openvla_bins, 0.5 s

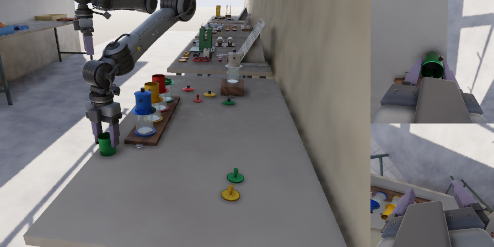R -393 -302 1232, 0 91 41, -36 -38 85, 94. L -241 51 928, 0 91 41, -90 -18 39, 52. Base. Camera 469, 0 -91 -41

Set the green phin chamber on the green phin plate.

128 128 128 128 128 128 255 130 85 116 128 125 127 121 128 128 128
